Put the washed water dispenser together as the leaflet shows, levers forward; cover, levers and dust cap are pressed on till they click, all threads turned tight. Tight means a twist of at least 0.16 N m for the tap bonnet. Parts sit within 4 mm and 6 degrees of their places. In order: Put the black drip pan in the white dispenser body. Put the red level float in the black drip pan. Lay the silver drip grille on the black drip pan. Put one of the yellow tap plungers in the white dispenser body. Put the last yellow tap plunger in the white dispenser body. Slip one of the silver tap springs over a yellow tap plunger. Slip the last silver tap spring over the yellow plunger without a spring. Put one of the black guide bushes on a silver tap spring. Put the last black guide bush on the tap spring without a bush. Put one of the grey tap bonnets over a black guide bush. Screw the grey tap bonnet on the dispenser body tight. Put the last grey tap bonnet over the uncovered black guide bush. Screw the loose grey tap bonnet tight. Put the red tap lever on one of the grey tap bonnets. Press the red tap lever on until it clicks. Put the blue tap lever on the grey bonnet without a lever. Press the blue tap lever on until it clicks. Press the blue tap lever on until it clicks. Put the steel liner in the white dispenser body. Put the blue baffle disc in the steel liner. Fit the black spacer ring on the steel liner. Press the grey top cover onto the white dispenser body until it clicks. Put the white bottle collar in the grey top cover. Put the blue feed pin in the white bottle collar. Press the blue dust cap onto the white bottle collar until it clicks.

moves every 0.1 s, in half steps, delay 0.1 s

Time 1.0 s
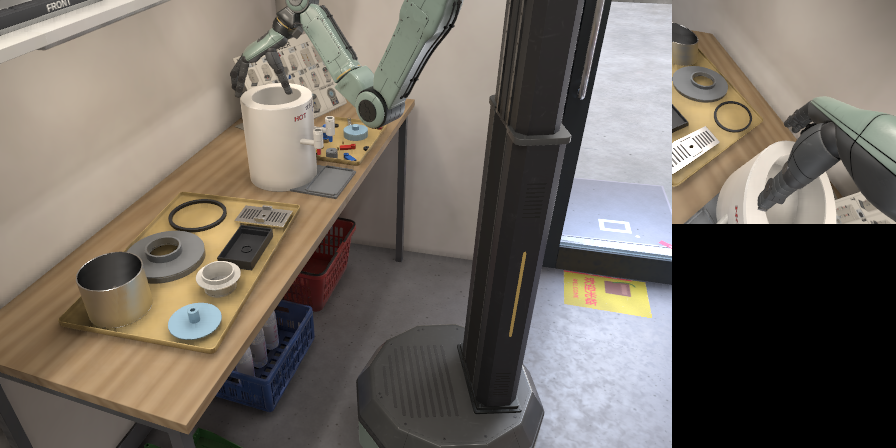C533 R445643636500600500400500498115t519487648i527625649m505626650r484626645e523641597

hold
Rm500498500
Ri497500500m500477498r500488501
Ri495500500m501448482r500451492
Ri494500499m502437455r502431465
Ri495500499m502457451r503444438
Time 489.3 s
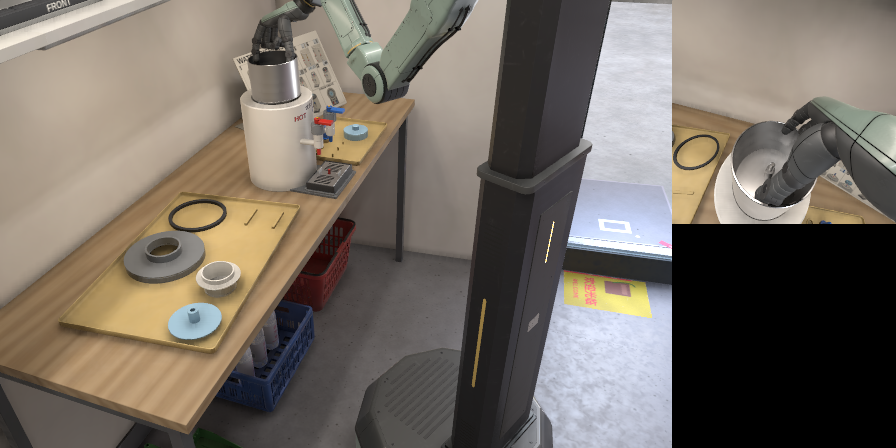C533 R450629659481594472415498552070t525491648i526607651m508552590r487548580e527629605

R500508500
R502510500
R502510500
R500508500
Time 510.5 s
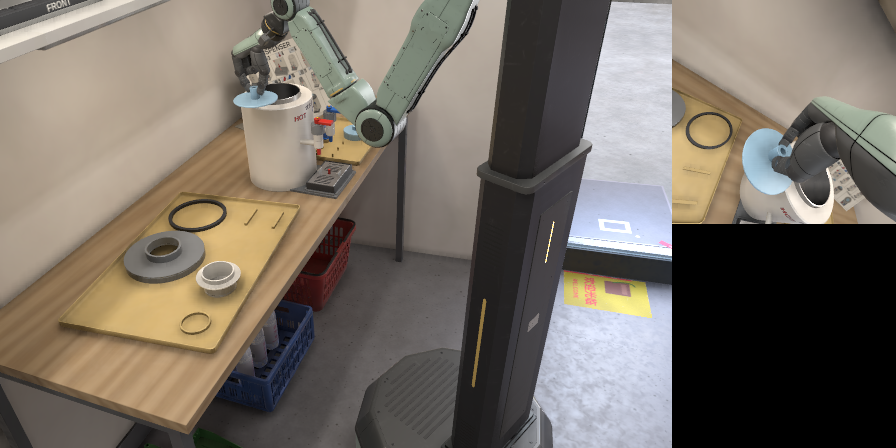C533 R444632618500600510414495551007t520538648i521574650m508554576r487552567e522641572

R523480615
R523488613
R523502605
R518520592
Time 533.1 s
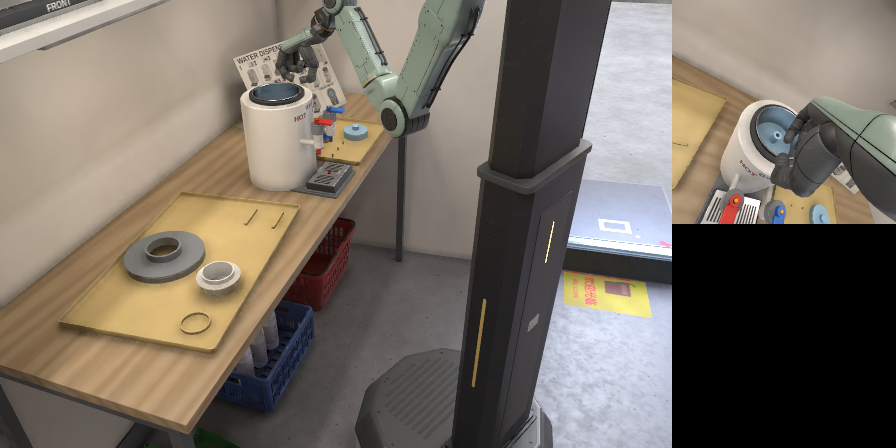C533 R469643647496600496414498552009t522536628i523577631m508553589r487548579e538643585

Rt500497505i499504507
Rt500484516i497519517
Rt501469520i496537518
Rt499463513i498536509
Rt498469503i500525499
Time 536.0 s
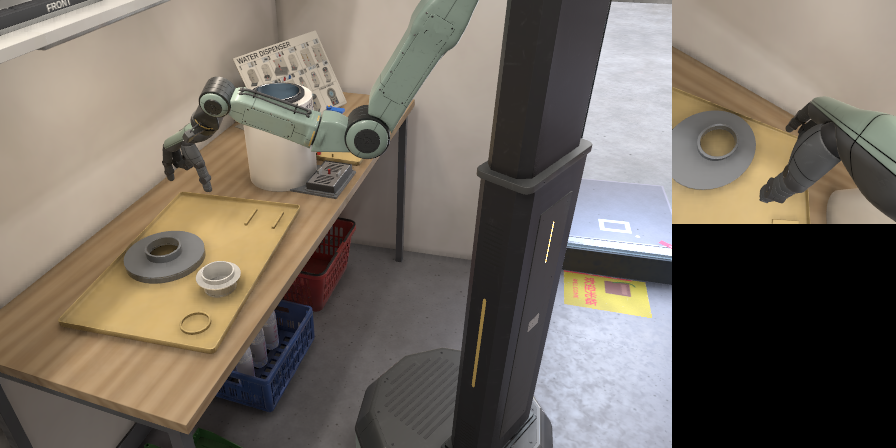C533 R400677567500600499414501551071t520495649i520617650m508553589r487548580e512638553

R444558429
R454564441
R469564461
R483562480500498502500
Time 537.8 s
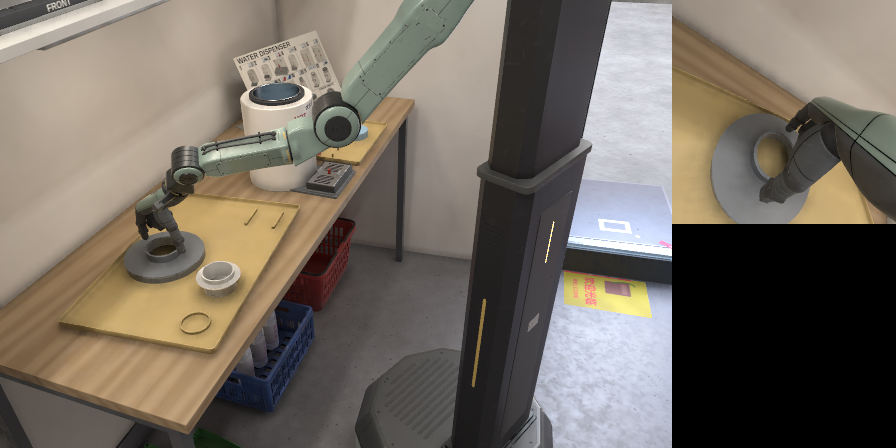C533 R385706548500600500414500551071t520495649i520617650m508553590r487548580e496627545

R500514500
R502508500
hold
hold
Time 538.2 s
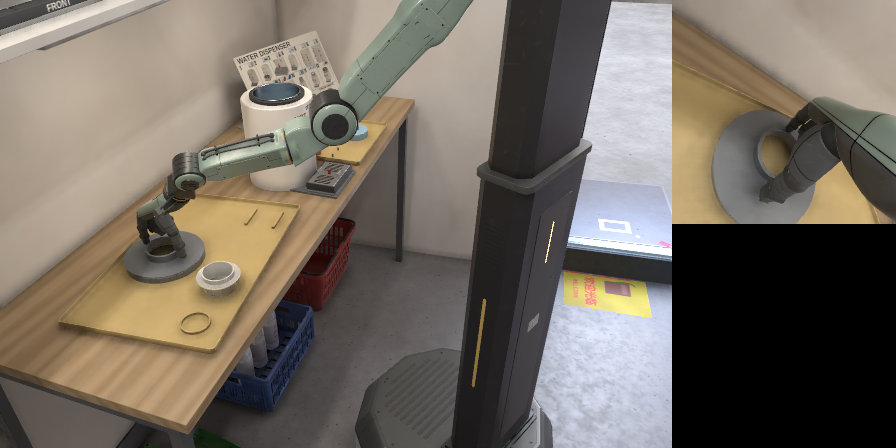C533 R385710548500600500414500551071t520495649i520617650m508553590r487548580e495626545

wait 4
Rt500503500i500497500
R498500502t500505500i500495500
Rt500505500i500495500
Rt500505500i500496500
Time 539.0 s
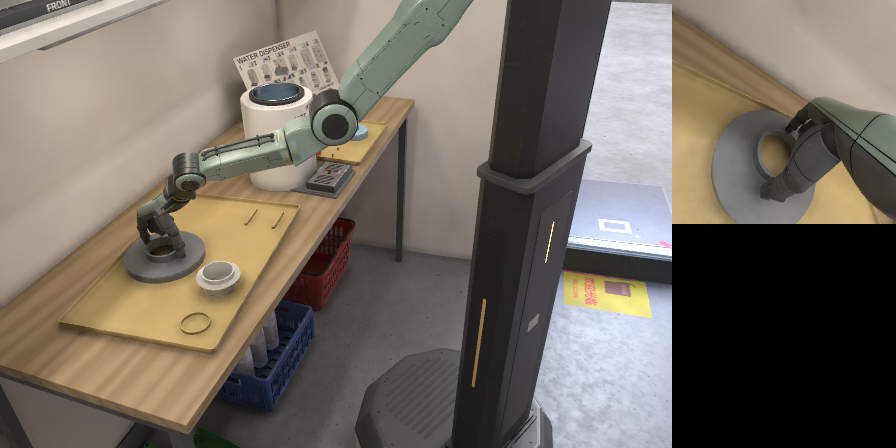C533 R385710548500600500414500551065t520499649i520613650m508553589r487548580e495626545

Rt500505500i500495500
Rt500504500
Rt499500500i500495500
Rt500508501i500492501m500500499r500500499
Rt500519500i501482500m500500496r500500496
Rt501528499i502474499
R502492500m500500496r500500496
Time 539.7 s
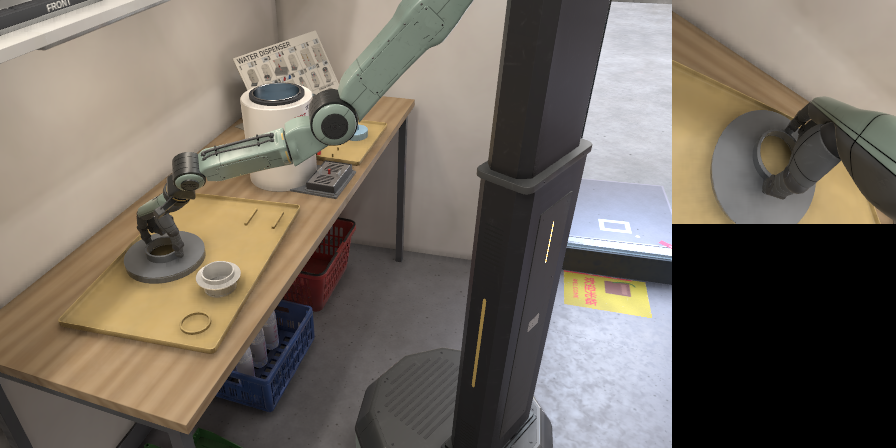C533 R385710548500600500414500551057t520504649i520607650m508553587r487548577e495626545

R500478500t502528499i502474499m500500496r500500497
R500458502m500500496r500500497
R502442506m500500496r500501497
R508434516
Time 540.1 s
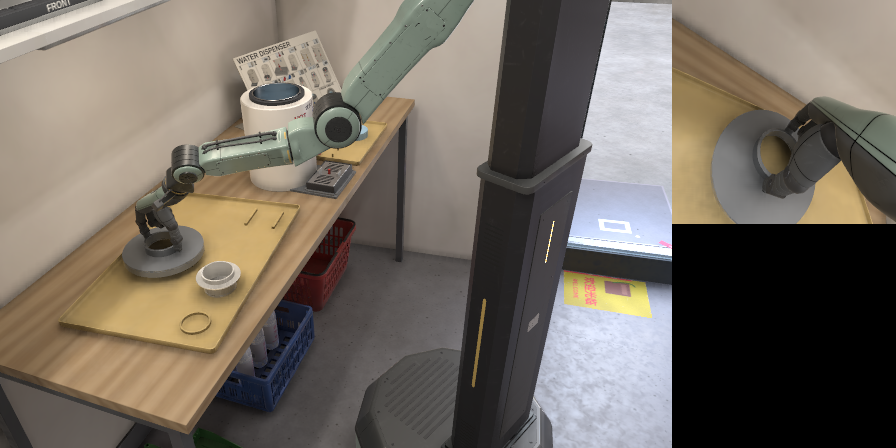C533 R385703549500600500414500551056t520505649i520607650m508553582r487549573e497628545

R519428530t501527498m500500496r500501497
R525424541
R535422553m500501497r500501497
R546420561
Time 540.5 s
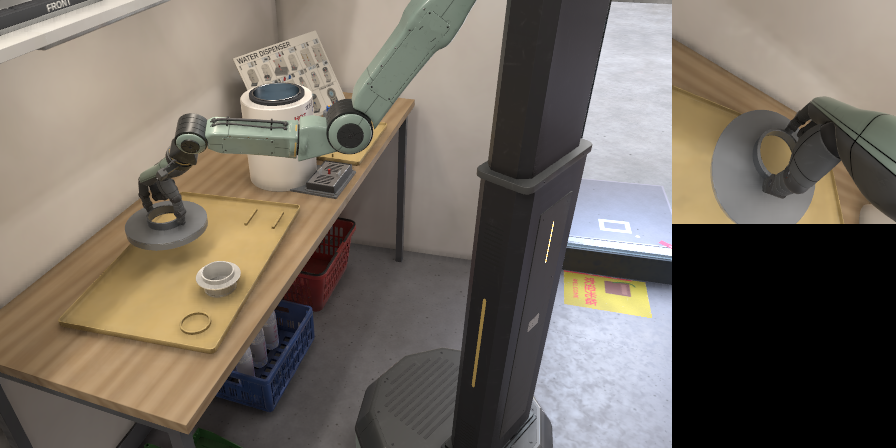C533 R390687556499600500414499551056t520505649i520607650m508553577r487550569e503633548

R554418567
R558420566r500501499
R562422566
R564424568
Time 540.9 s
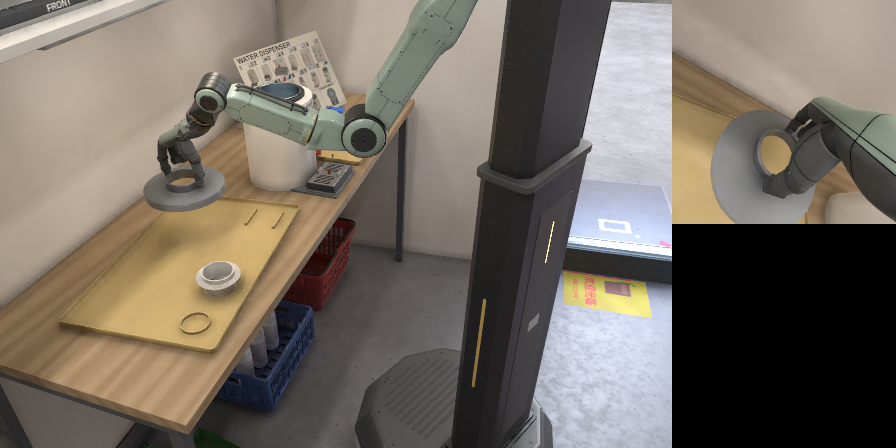C533 R402670570499600500414499551056t520505649i520607650m508554576r487551567e512638553

R564426570
R564428570500502498500
R562430574
R562432578
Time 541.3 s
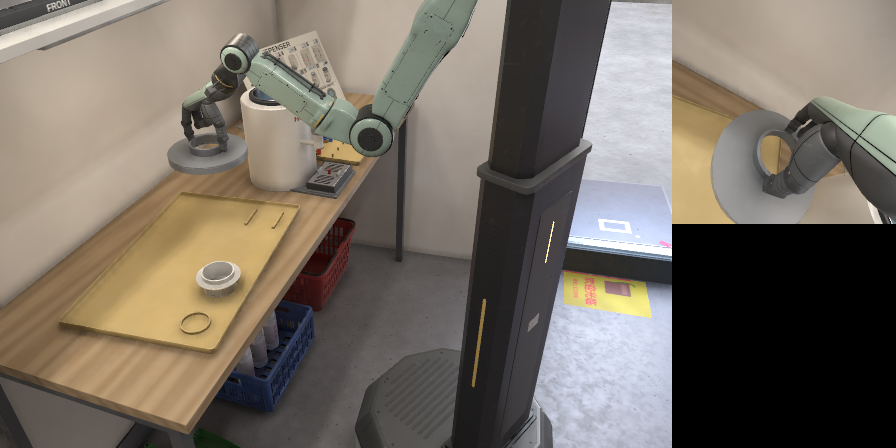C533 R416653585499600500414499551056t520505649i520607650m508554576r487551567e517641559

R558436584
R556442591
R553448595
R551452599
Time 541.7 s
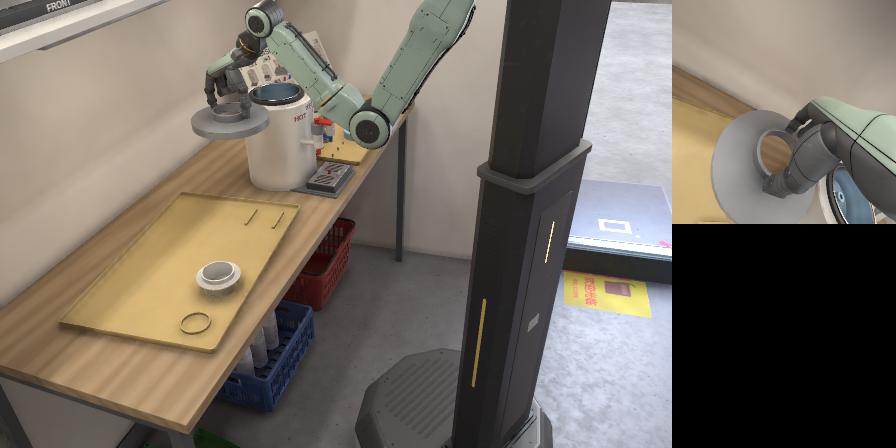C533 R429640604499600500414499551056t520505649i520607650m508554576r487551567e518640567

R549458605
R547466607500502498500
R543474609
R541482609
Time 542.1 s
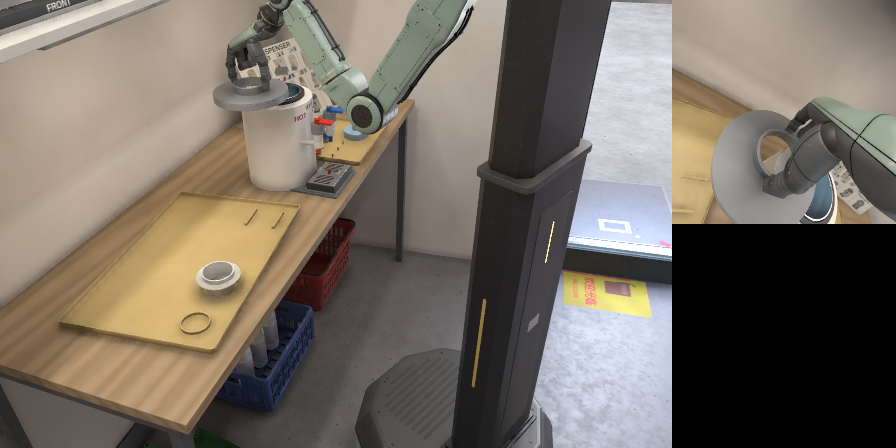C533 R440632627500600499414500552056t520505649i520607650m508554576r487551567e518637580

R541494607
R539504601
R532518583
R524526559
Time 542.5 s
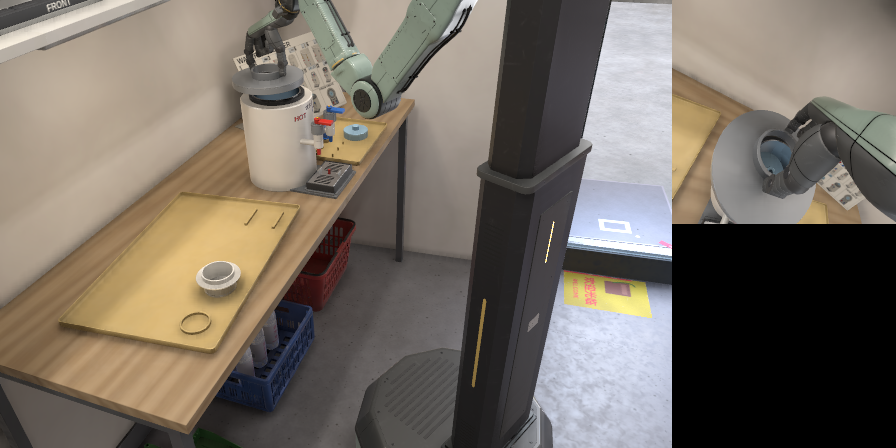C533 R448631648500600499414501552056t520505649i520607650m508554576r487551567e521633593

R515532532
R506530510
R500518500
hold
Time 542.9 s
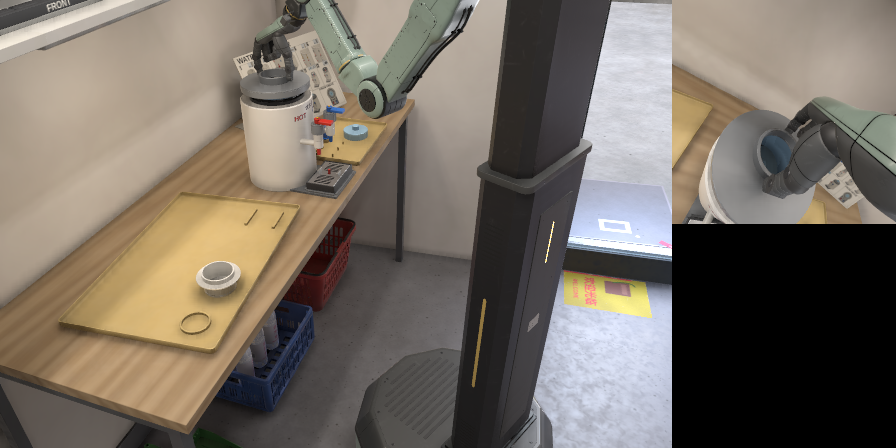C533 R452638657500600499414501552056t520505649i520607650m508554576r487551567e524634595

hold
hold
hold
hold
hold
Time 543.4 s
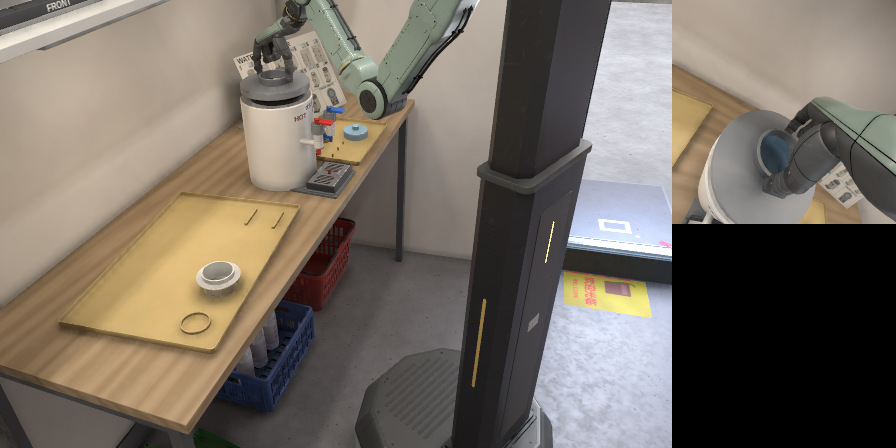C533 R452639657500600500415500552056t520505649i520607650m508554576r487551567e525634594

R500500500
R502504500
R502508500
R500510500
R500510500
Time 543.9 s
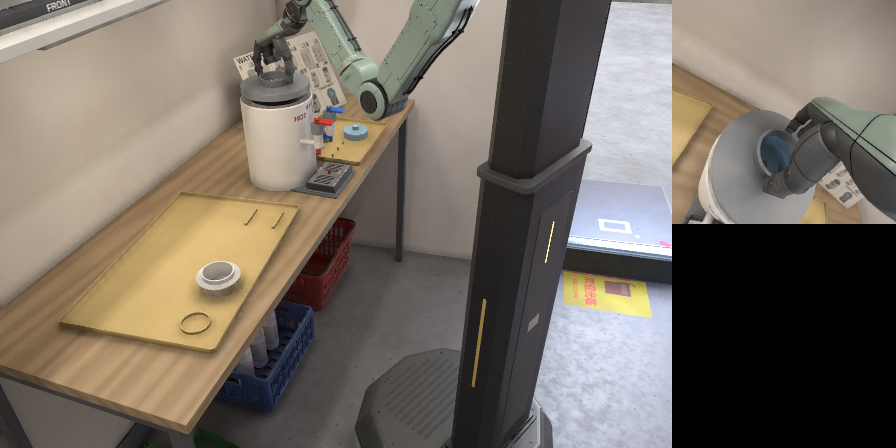C533 R452640657500600500415500552056t520505649i520607650m508554576r487551567e525635594

R500510500
R500508500
R500508500
R500508500
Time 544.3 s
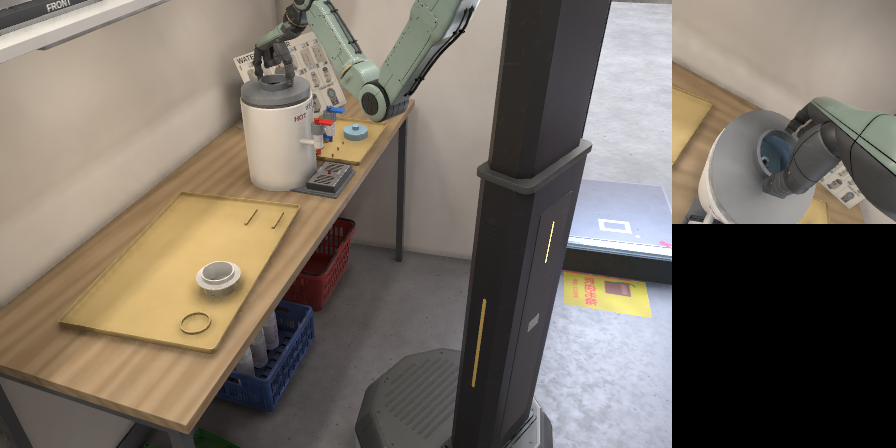C533 R452643657500600500415500552056t520505649i520607650m508554576r487551567e526635593

R502510498
R502508498
hold
R500504500500500500500
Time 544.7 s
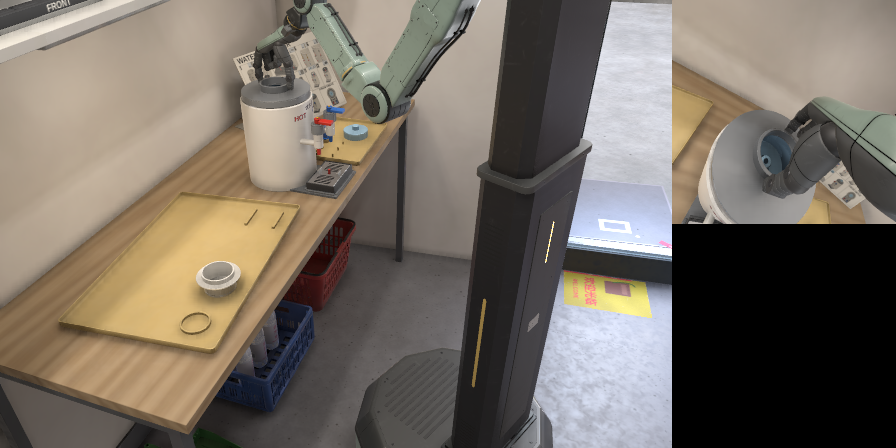C533 R452644657500600500415500552056t520505649i520607650m508554576r487551567e527636592

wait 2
R500510500
R500518500
R500522500
R500528500
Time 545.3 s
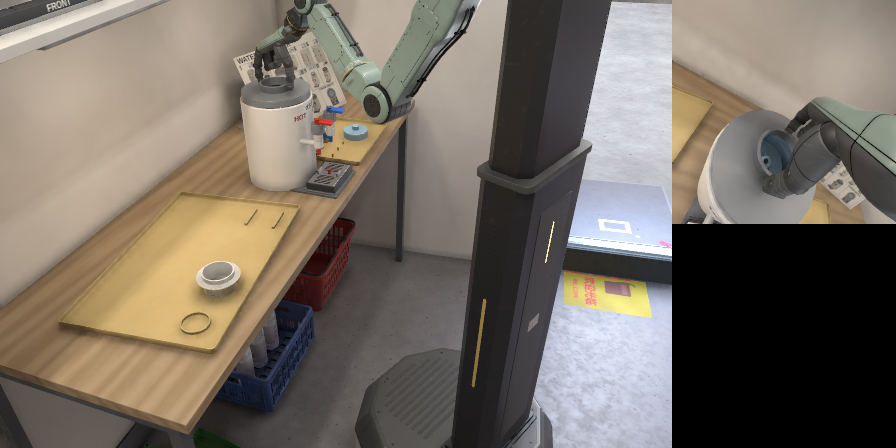C533 R452644657499600500415499552056t520505649i520607650m508554576r487551567e527636592

R500532500
R500534500
hold
R500528500
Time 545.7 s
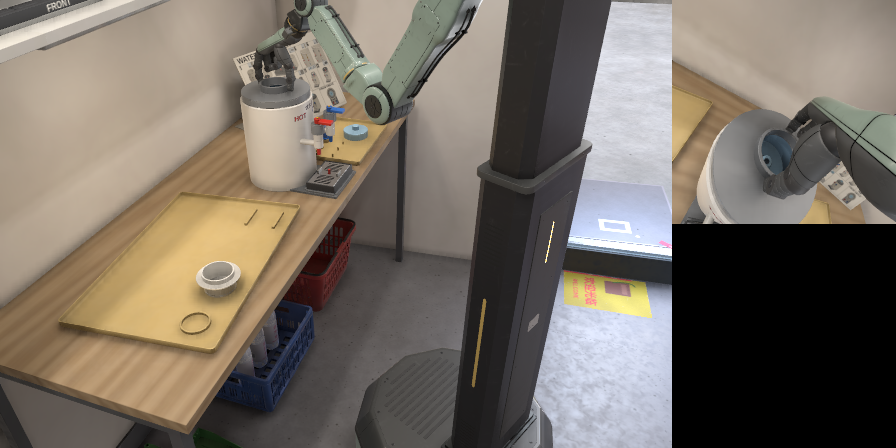C533 R452645657499600501414499552056t520505648i520607650m508554576r487551567e527636591

R500520500
R500512500
R500504500
R500498500
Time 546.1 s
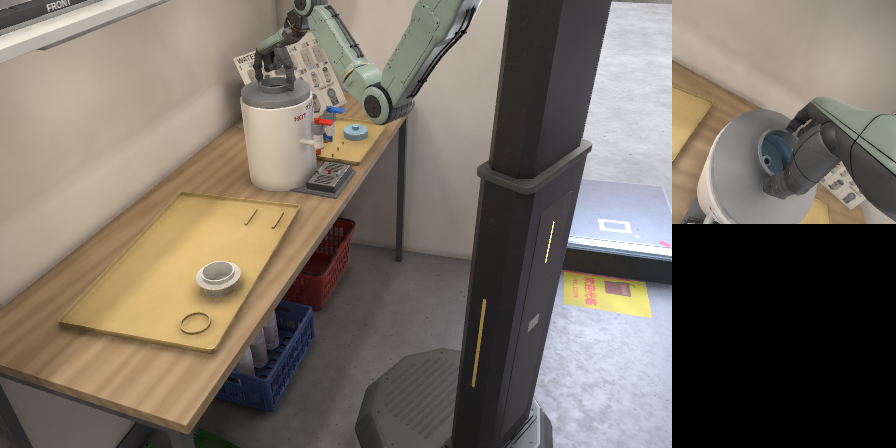C533 R452645657499600500414499552056t519505649i520607650m508554576r487551567e527636592

R500498500
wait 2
Rt501514500i501487500
R500496500t500499500i500499500
Ri500501500
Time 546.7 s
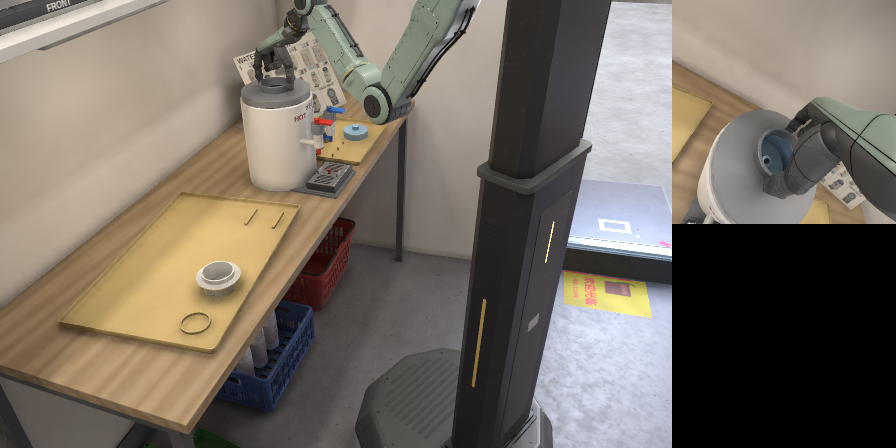C533 R452645657499600500414499552056t520505649i520607650m508554576r487551567e527636592

Rt500499500
Ri500501500
R502496498t500499500
R500484500t500495500i500504500m500500501r500500501
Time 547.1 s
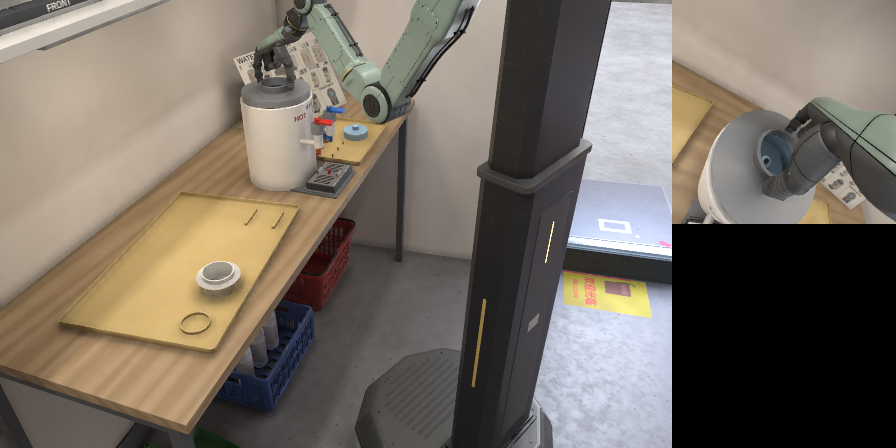C533 R452645657500600500414500552060t519503648i520609650m508554576r487551567e527636592

R500470500t500492500i500509500m500499506r500498506
R500458498t500491500i500511499m500500507r500497508
R500450492t500491499i500509498m500500507r500497508
R495444476t500493499i500506499m500500507r500499506
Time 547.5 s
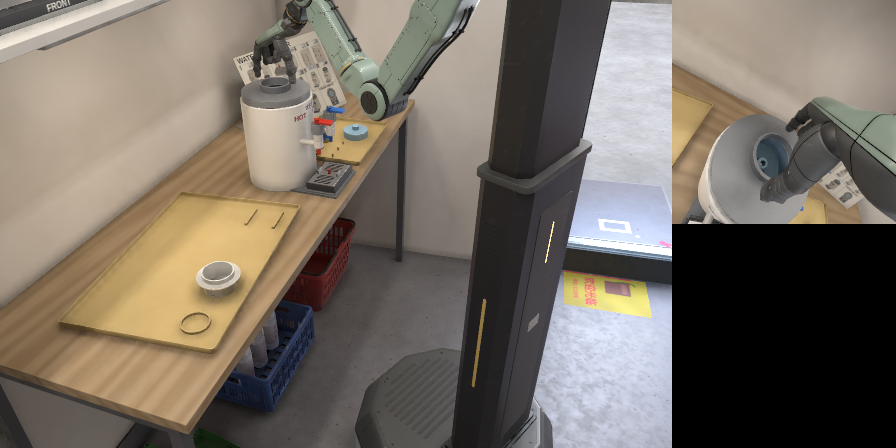C533 R452638656500600500415500552073t519494649i520620650m508553581r487549573e525634594

R491446454498500500500m500499506r500500504
R486464422496502502500
R481488396
R479508387496500500500r500500501
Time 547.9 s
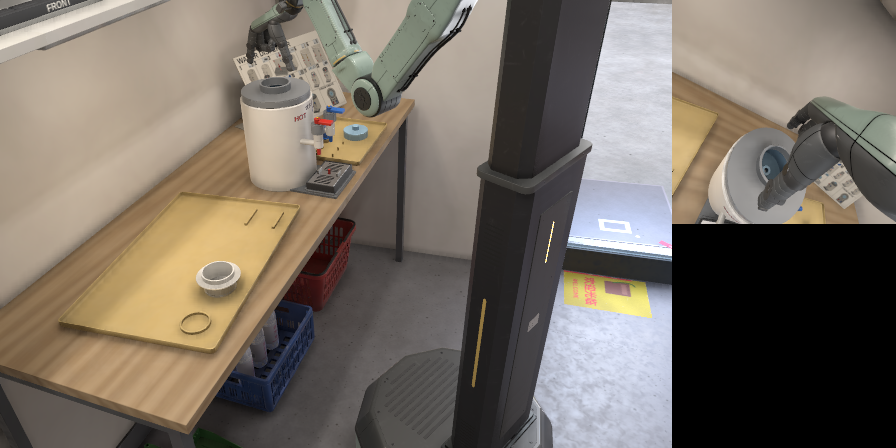C533 R450628646498600499415499553083t519487647i520625648m508552589r487548579e521633593

R479522385496500500500
R479532385496502502500
R481538386494502502500
R481540388494500502500
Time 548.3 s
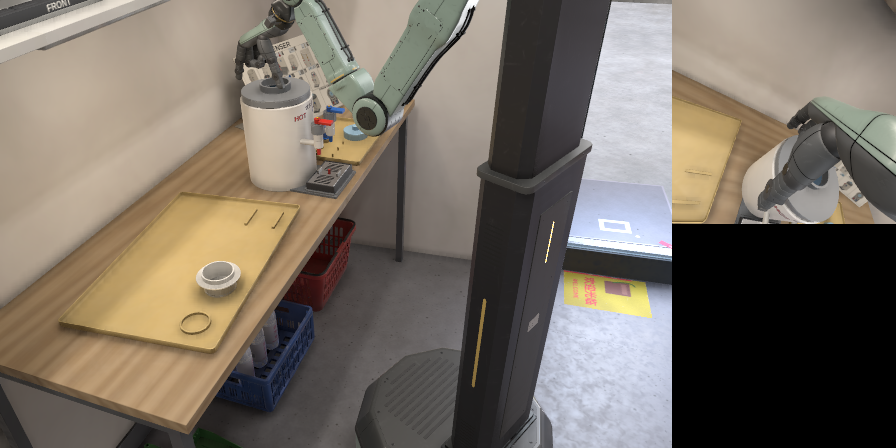C533 R445632620497600497416499554083t519487647i520625648m508552589r487548580e522639578

R479542389494500502500
R479546389494502502500
R481548388494502502500
R481548390494500504500
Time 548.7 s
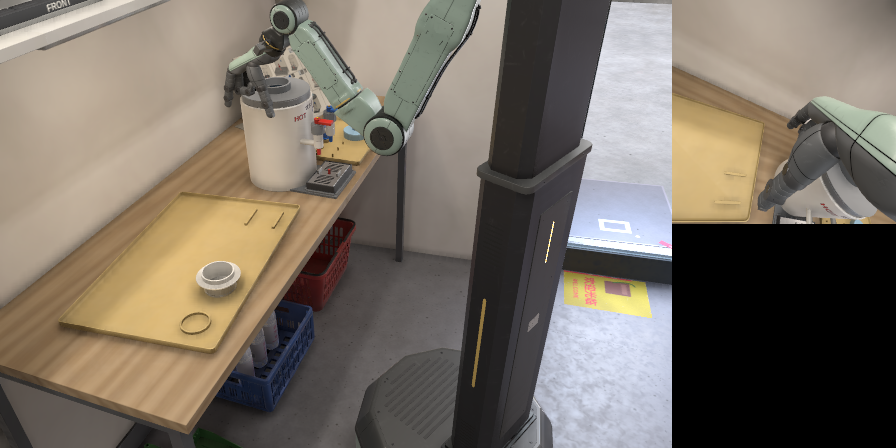C533 R440641595496600494416500555083t519487647i520625648m508552589r487548580e528645564

R481548392494500504500
R481550394494502504500
R481554394494502504500
R481556394
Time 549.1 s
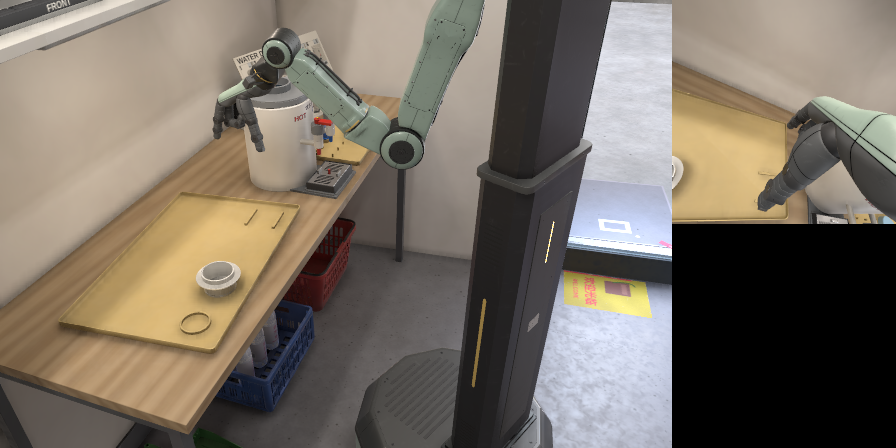C533 R435652571493599490417500556083t519487647i520625648m508552589r487548580e535648555

R481556396494500502500
R481562396494500504500
R483566400494502504500
R483570406
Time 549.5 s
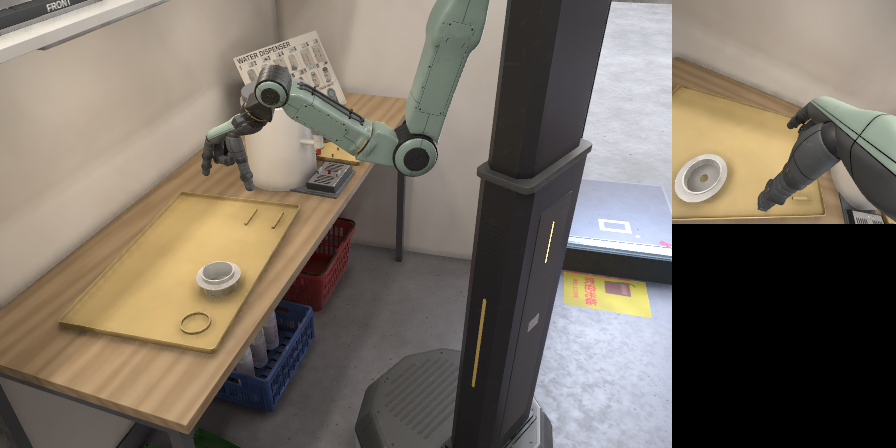C533 R431665547491599487417500556083t519487647i520625648m508552589r487548580e540649549

R484578410496500504500
R486586422496500504500
R490590438496500502500
R493580462496500502500
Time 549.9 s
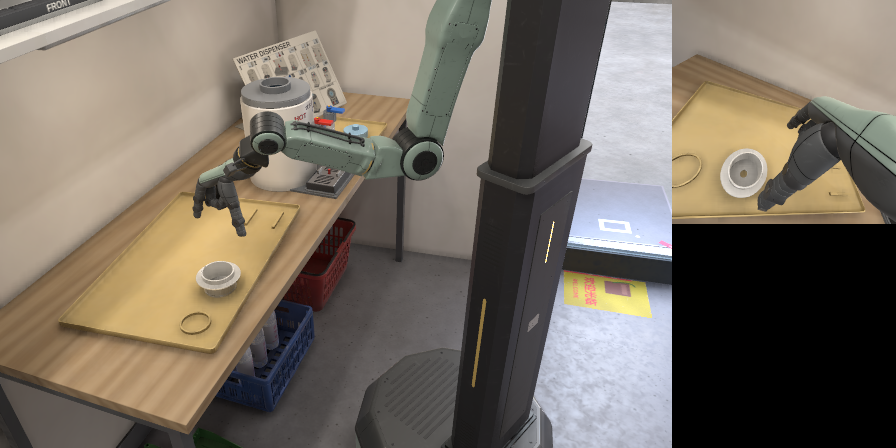C533 R427683527489598485418500557083t519487647i520625648m508552589r487548580e541649545

R496568482
R498552496
R500534500498502502500
R500518502
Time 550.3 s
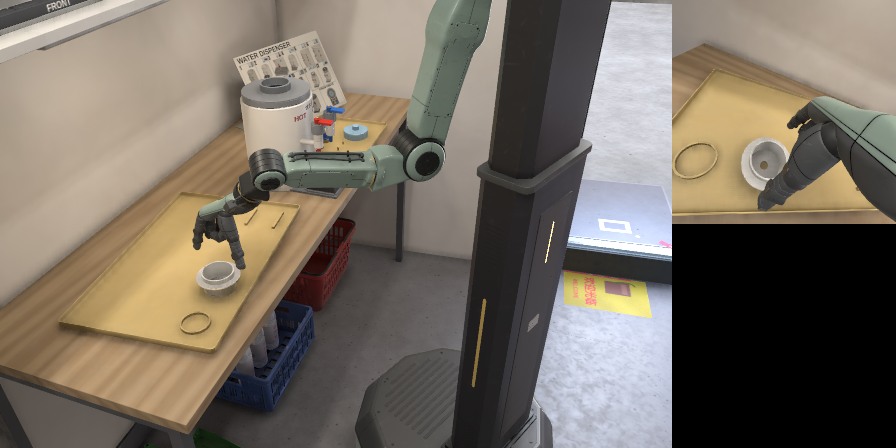C533 R426697521489598484418500557083t519487647i520625648m508552589r487548580e541649544

hold
hold
hold
hold
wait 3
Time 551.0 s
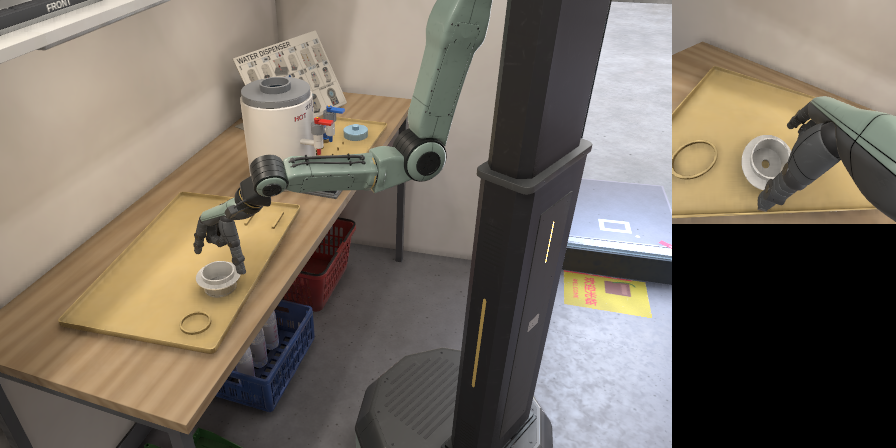C533 R426700521488598483418500558083t519487647i520625648m508552589r487548580e542649544

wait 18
R498514496
R496528494500498498500
R496532494
R496528494
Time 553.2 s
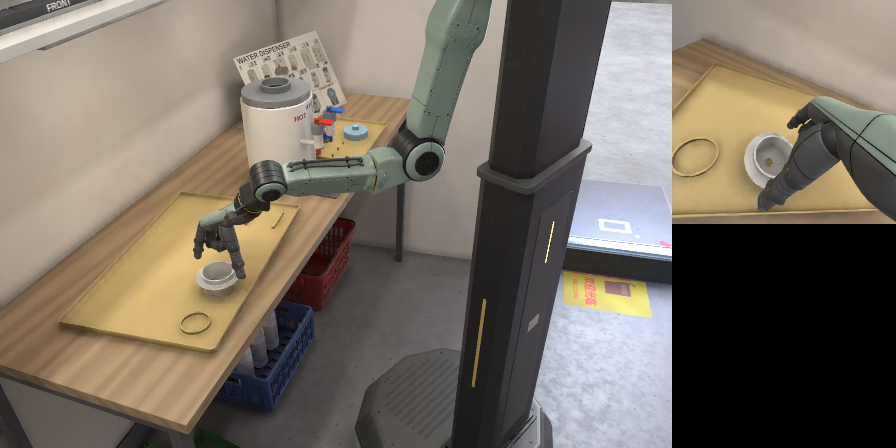C533 R426704520489598483418500557083t519487647i520625648m508552589r487548580e541649544

R498524494
R498520496
R498510498
hold
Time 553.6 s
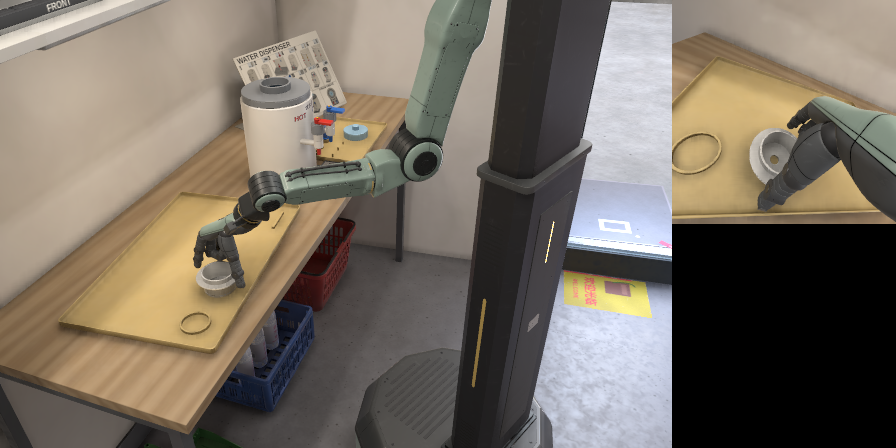C533 R425710519489598483418500557083t519487647i520625648m508552589r487548580e540649543

hold
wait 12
Rt500504501i500497501
Rt500508501i500490502
R500502500t500508501i500490502
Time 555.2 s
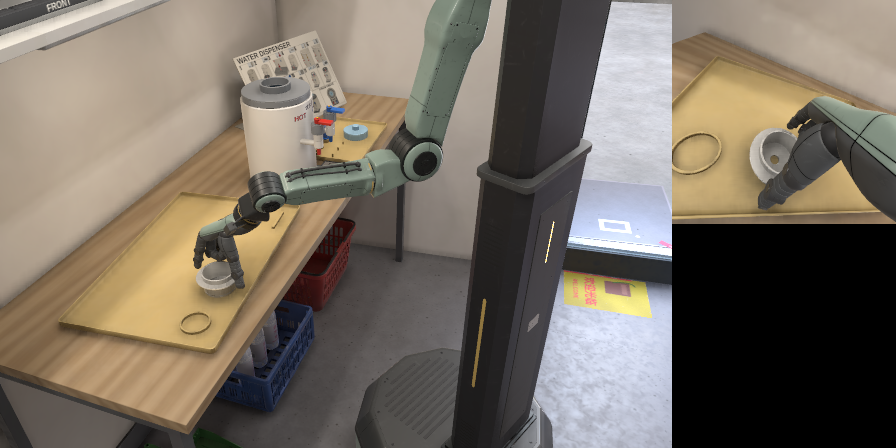C533 R425710519489598483418500557081t519488648i520625648m508552589r487548580e540649543

Rt500506500i500493500
Rt500499500i500496500
Rt500504501i500497501r500500499
Rt500513502i500490502m500500497r500500497
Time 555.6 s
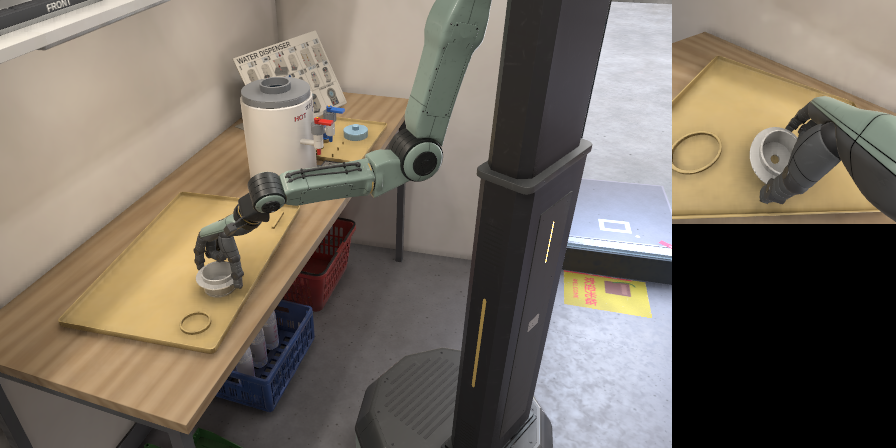C533 R425710519489598483418500557070t520494648i520615650m508552589r487548580e540649543

Rt500520502i500483502m500500496r500500496
Rt501519502i501483502m500500496r500500496
R500490500t501519502i501482502m500500496r500500496
R500474500m500500496r500500497
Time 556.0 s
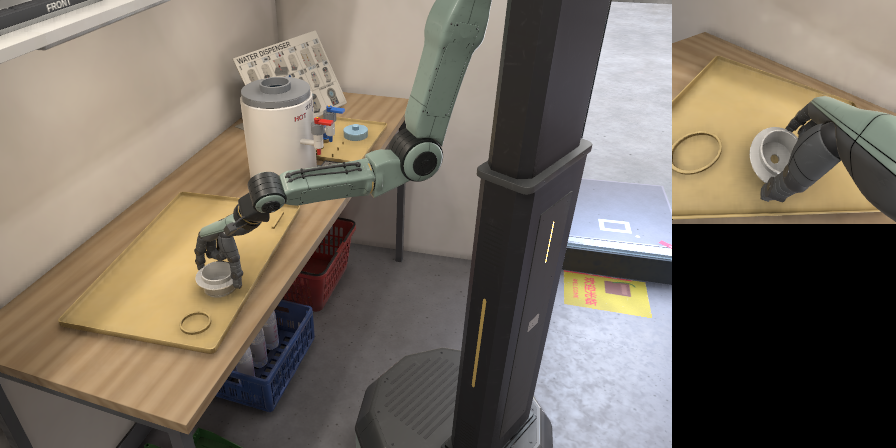C533 R425710519489598483418500557067t519497649i520614650m508552585r487548575e540649543

R502456502m500500496r500501497
R502442506m500500496r500501497
R505424522
R507408544m500500497r500501497
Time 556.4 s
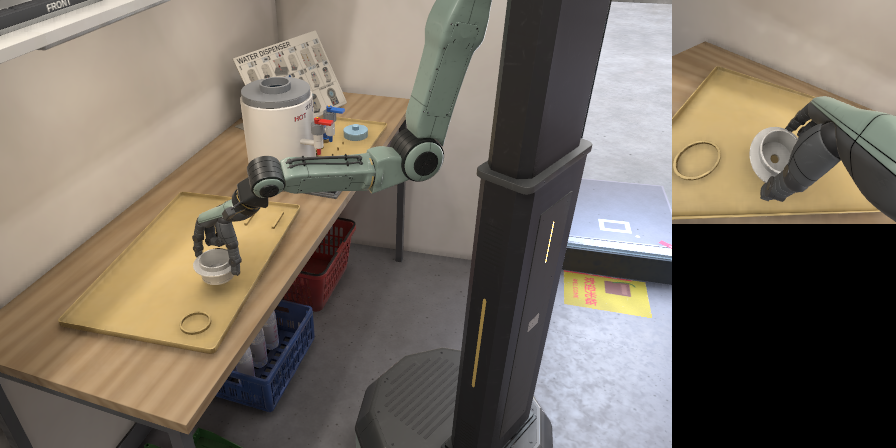C533 R425701520488598483418500557067t519497649i520614651m508553580r487549571e540649544

R512404564
R516408578500500500500m500501498r500501498
R516416588
R517422594m500501499r500502499
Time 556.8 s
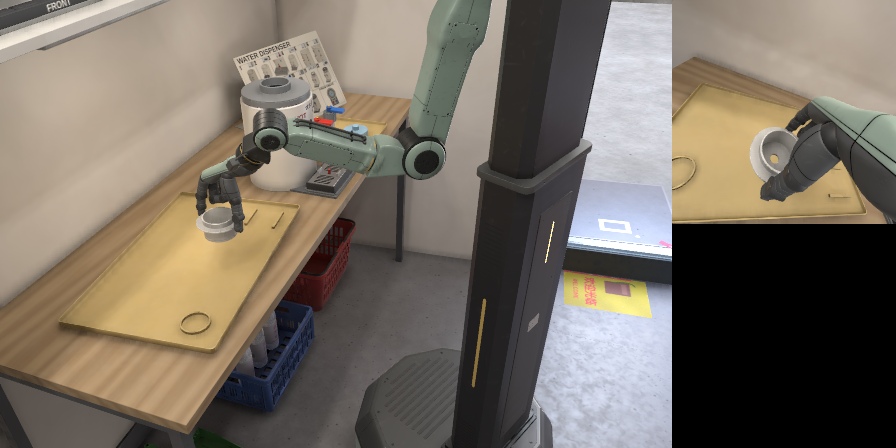C533 R428680533488598483418500557067t519497649i520614651m508553577r487550568e543650547

R519426600500502498500
R519430602
R519432604
R519434606
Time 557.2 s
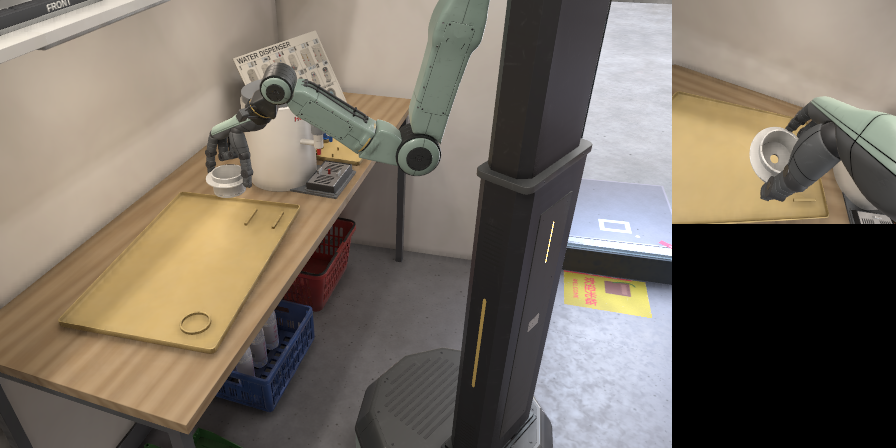C533 R432662557488598482418500558068t520497649i520614651m508554576r487552567e542650551

R519436606
R519438606502502500500
R519440608
R521442609
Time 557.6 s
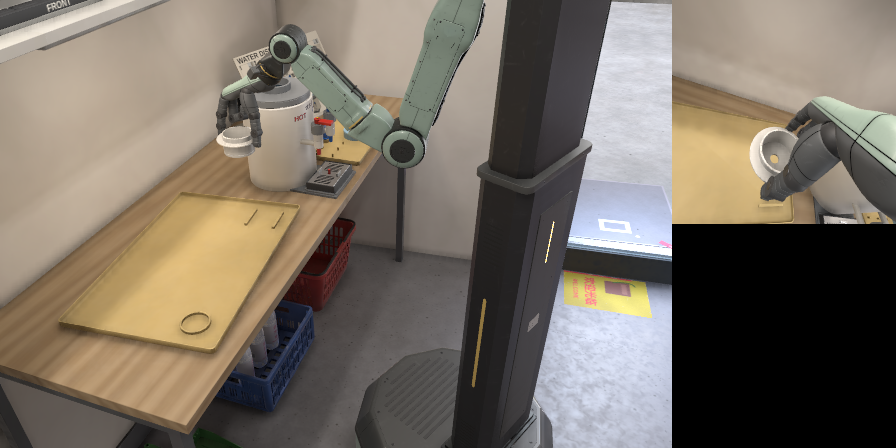C533 R437647580487598483419500558068t519497649i520614651m508554576r487552567e536648557

R521444609
R519444610
R519446608
R521446607500502500500
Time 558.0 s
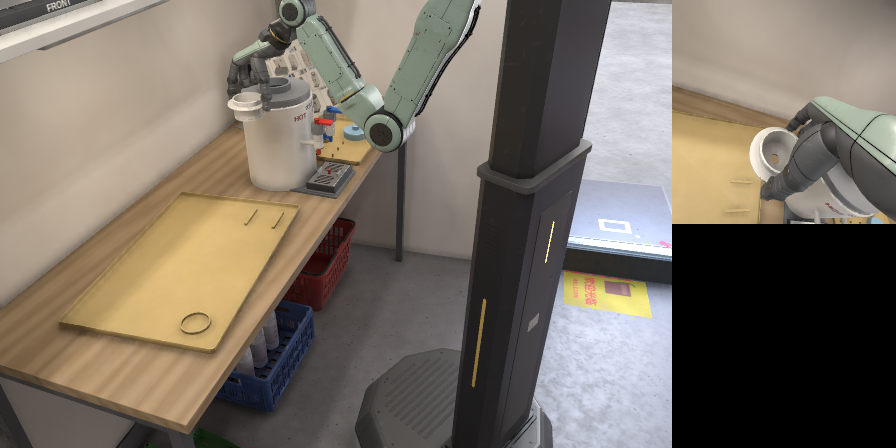C533 R441635604487598483419500558068t519497649i520614651m508554576r487552567e527644570

R521448609
R521452611
R523458613
R523466615502502500500
